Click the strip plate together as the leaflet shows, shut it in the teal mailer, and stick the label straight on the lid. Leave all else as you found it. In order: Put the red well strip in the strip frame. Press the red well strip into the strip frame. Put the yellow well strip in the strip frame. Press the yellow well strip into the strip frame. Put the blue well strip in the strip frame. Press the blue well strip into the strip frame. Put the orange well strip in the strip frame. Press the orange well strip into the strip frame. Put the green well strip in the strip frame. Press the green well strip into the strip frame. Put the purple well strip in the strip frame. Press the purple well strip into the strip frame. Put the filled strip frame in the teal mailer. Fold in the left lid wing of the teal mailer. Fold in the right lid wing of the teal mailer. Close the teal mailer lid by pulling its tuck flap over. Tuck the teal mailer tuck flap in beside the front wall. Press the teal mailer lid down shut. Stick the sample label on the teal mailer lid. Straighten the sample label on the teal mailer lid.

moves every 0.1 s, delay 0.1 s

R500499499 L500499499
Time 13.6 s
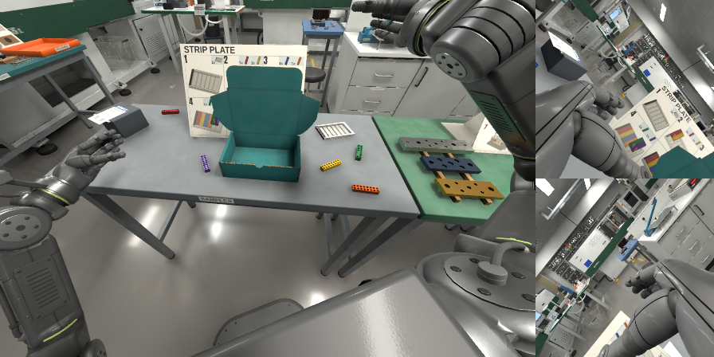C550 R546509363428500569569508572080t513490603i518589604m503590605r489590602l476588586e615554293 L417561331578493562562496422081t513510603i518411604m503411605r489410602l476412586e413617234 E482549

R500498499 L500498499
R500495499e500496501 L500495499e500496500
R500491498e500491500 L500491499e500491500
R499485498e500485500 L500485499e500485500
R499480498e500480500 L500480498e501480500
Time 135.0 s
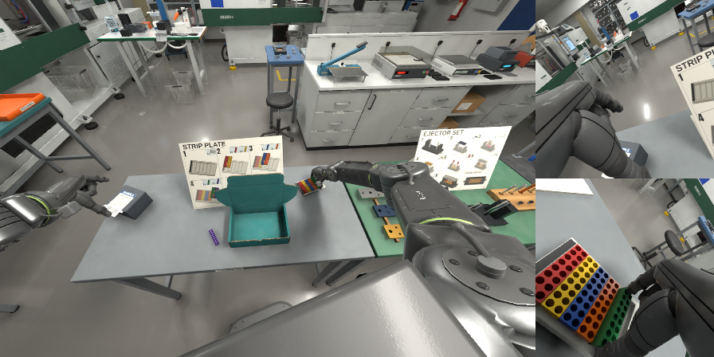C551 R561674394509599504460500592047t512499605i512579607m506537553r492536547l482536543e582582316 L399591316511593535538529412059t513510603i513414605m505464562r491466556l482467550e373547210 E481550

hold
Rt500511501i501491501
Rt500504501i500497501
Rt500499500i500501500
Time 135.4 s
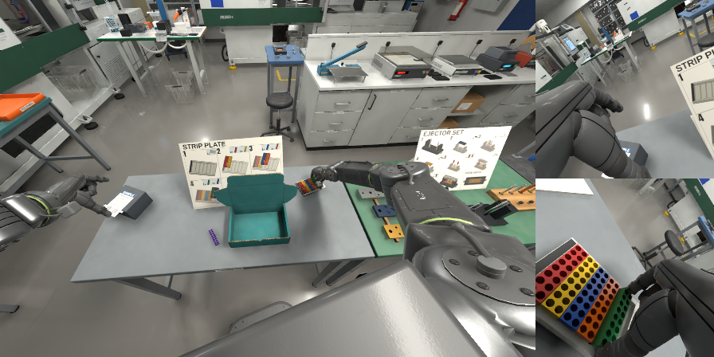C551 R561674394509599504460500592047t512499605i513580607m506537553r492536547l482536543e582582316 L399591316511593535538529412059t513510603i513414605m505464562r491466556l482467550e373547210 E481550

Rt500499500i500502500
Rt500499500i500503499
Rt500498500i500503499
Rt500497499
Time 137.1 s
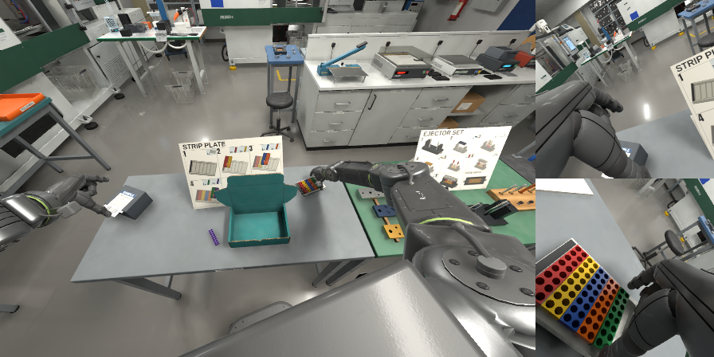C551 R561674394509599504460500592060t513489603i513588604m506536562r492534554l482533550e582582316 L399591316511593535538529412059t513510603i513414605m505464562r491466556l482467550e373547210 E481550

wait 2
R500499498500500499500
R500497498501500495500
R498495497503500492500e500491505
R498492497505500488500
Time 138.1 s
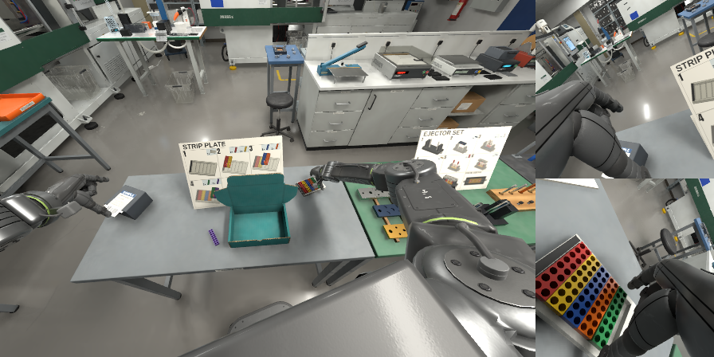C551 R561672392524597508460502592060t513490603i513589604m506536562r492534555l482533550e585580316 L399591316511593535538529412059t513510603i513414605m505464562r491466556l482467550e373547210 E481550

R510496470496502494500
R508505476
R505513485
R502518492
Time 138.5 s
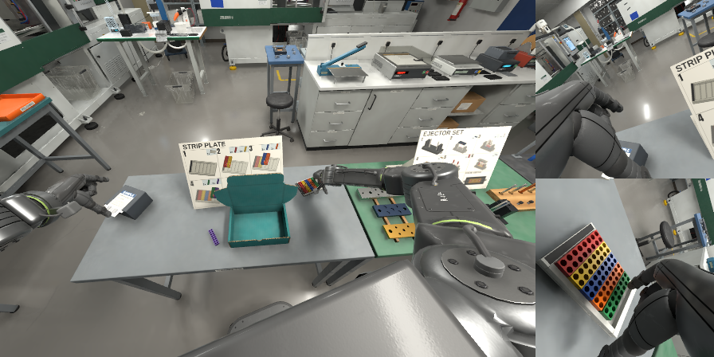C550 R564670384532594506463507593060t513490603i513589604m506536562r492534555l482533550e591578313 L399591316511593535538529412059t513510603i513414605m505464562r491466556l482467550e373547210 E481550

R501518496
R500515498i501500500
R502509499
R502501500i505498502
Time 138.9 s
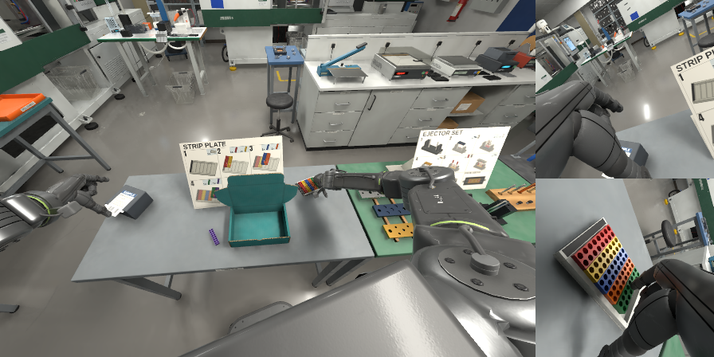C550 R565673383532594507463506593061t513490603i509591603m506536562r492534555l482533550e591581313 L399591316511593535538529412059t513510603i513414605m505464562r491466556l482467550e373547212 E481550

R502489501i506497502
R502477501i507496502
R501475499i505497502
Ri502500500
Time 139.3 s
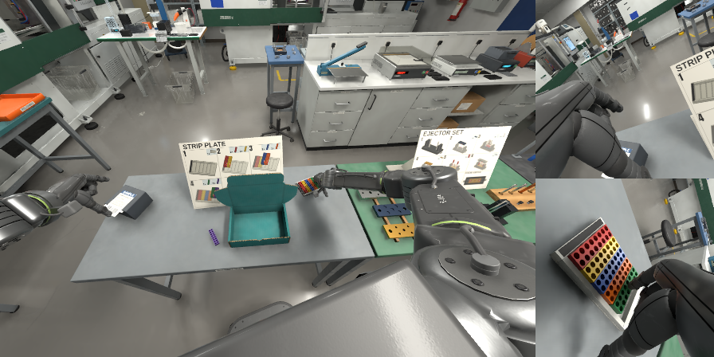C551 R564671383532594506463507593059t513489603i514587604m506536562r492534555l482533550e592579311 L399591316511593535538528412059t513510603i513414605m505464562r491466556l482467550e373547210 E481550

Ri498503499
hold
Ri498502499
R501500500
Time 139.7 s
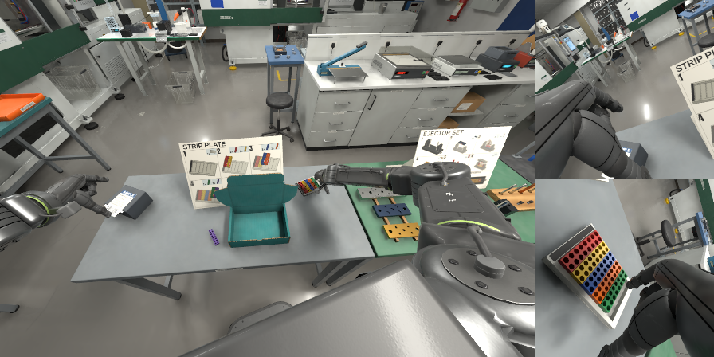C550 R565666383533594505463508593060t513490603i514588604m506536562r492534555l482533550e594576312 L399591316511593535538529412059t513510603i513414605m505464562r491466556l482467550e373547211 E481550

hold
R501505499
R501511499
R501517500500501500500
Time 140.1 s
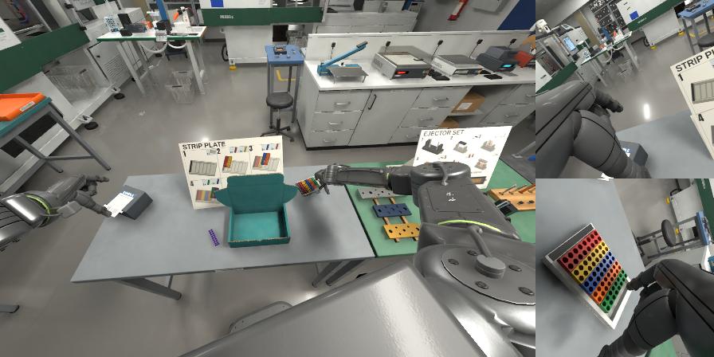C551 R565667382533594505463508593059t513490603i513587605m506536562r492534555l482533550e594576311 L399591316511593535538529412059t513510603i513414605m505464562r491466556l482467550e373547210 E481550

R501520500e486510506
R501520500e486510505
R500519499e487510504
R501518498e489512502
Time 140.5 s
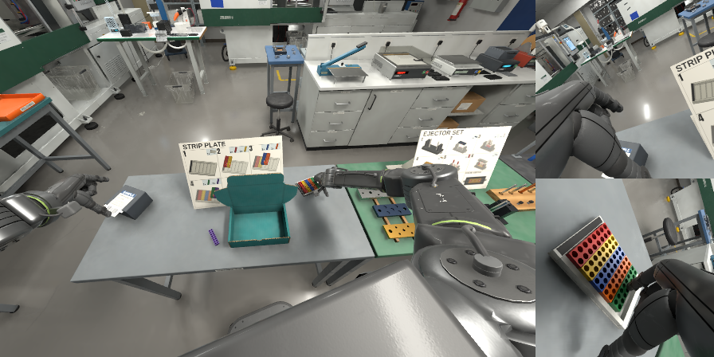C550 R565672383532594505464508593059t513490603i512587604m506536562r492534555l482533550e591579312 L399591316511593535538529412059t513510603i513414605m505464562r491466556l482467550e373547210 E481550

R501520498i503502500
R502518500i505501500
R502516501i506500501
R502503501i507496503
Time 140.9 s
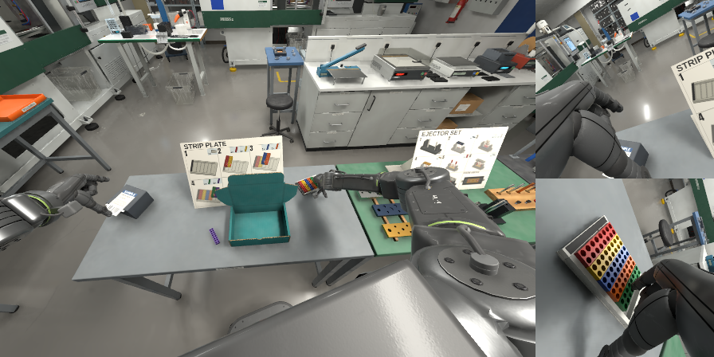C550 R565674385532594508464504593062t513490603i508593601m506536562r492534555l482533550e590582315 L399591317511593535538529412059t513510603i513414605m505464562r491466556l482467550e374547213 E481550

R502488500i508491505
R502478499i509489506
R501473497i508490505
R501476496i504493503
